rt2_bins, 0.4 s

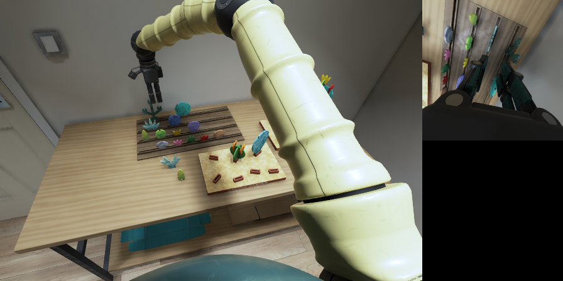R 953 -52 183, -1 0 -100, 100 -1 -1, 29. Base. Camera 128 -27 700, 66 -23 -71, -33 -94 0

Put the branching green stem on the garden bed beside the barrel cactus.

0 162 155 125 129 128 117 188 128 128 128
